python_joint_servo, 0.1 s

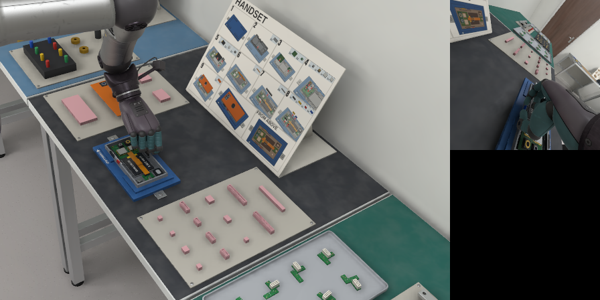R joints 12 90 42 86 82 -83 -12, 493 17 23, 0 -9 -100, -1 -100 9, 4, tips 18 31 107, 18 58 108, 7 43 72, -10 40 64, -21 39 58. Torso joints 864. Base. Camera -64 -952 979, 48 59 -64, 81 -58 7
arm.servo_j([0.218, 1.571, 0.736, 1.497, 1.439, -1.449, -0.214])
arm.gripper.move(0.004)
arm.move_thumb(0.018, 0.031, 0.107)
arm.move_index(0.018, 0.058, 0.108)
arm.move_middle(0.007, 0.043, 0.072)
arm.move_ring(-0.010, 0.040, 0.064)
arm.move_little(-0.021, 0.039, 0.058)
torso.move(0.864)
base.move(0.000, 0.000, 0.000)

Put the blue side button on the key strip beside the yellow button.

arm.servo_j([0.274, 1.558, 0.750, 1.534, 1.424, -1.380, -0.228])
arm.gripper.move(0.002)
arm.move_thumb(0.017, 0.032, 0.105)
arm.move_index(0.018, 0.056, 0.107)
